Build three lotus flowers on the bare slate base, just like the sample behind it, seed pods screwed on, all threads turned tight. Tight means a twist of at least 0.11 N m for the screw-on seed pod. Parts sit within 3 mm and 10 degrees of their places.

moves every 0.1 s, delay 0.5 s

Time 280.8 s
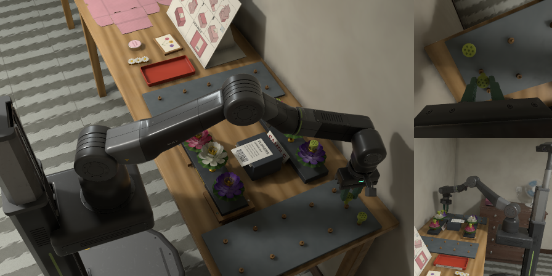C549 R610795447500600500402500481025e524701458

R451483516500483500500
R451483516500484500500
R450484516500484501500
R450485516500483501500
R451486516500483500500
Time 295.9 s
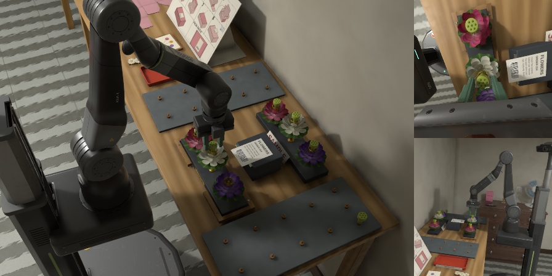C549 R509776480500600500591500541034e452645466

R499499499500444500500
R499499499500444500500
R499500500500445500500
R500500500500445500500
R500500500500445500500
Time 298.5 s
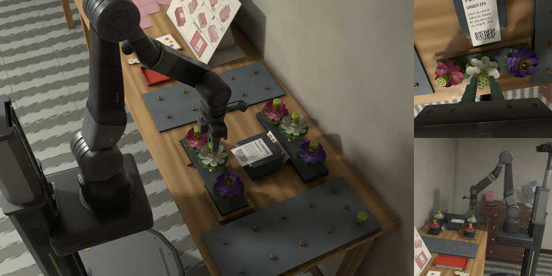C549 R509776480500600500533500406025e452645466

R500500500500555500500
R500500500500555500500
R500500500500556500500
R500500500500556500500
R500500500500555500500
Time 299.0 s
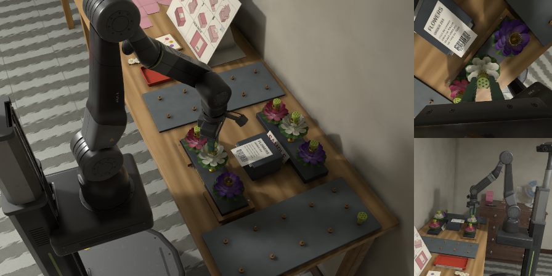C549 R509776480500600500457500410025e452645466

R500500500500555500500
R500500500500555500500
R500500500500555500500
R500500500500556500500
R500500500500556500500
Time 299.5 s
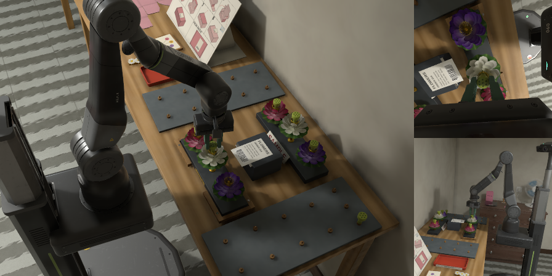C549 R509776480500600500400500493025e452645466

R500500500500555500500
R500500500500555500500
R500500500500556500500
R500500499500556500500
R500500499500555500500
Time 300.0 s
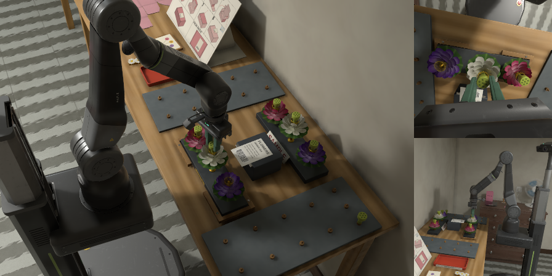C549 R509776480500600500445500583025e452645466

R500500499500555500500
R500500500500555500500
R500500500500555500500
R500500499500556500500
R500500499500556500500
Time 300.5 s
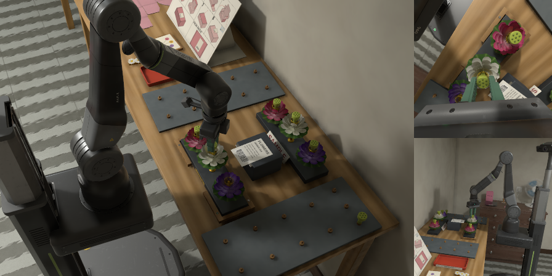C549 R509776480500600500545500589025e452645466

R500500499500555500500
R500500499500555500500
R500500499500552500510
R500500499500532500509
R500500499500511500500
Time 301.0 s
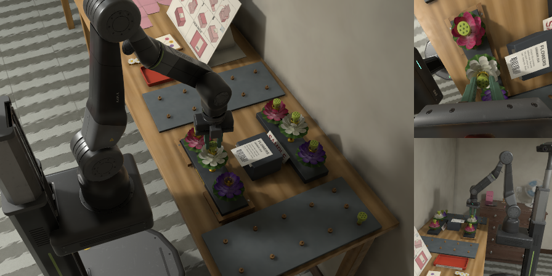C549 R509776480500600500600500505025e452645466

hold
hold
hold
hold
hold
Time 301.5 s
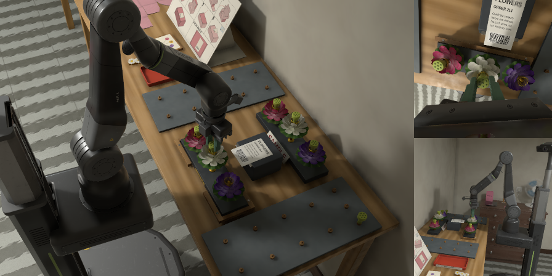C549 R509776480500600500565500424025e452645466

R499500500500496500500
R499500500500476500500
R499500500500455500500
R500500500500447500500
R500500500500445500500
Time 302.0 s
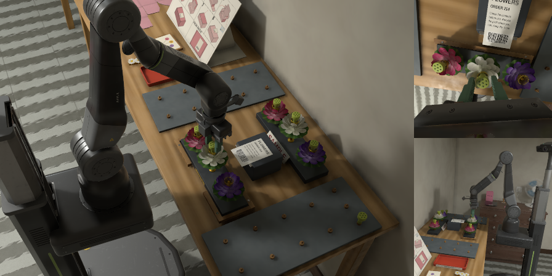C549 R509776480500600500564500423034e452645466

R500499500500444500500
R499499500500444500500
R499500500500445500500
R499500499500445500500
R500500499500445500500
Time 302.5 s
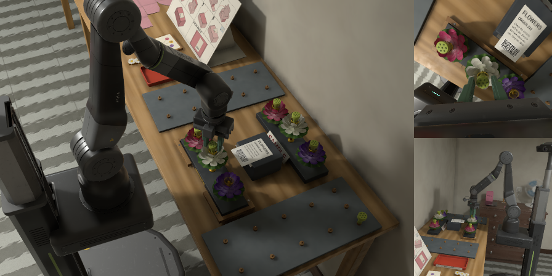C549 R509776480500600500595500469034e452645466

R500500500500445500500
R500500500500444500500
R499499500500444500500
R499499500500445500500
R500500500500445500500
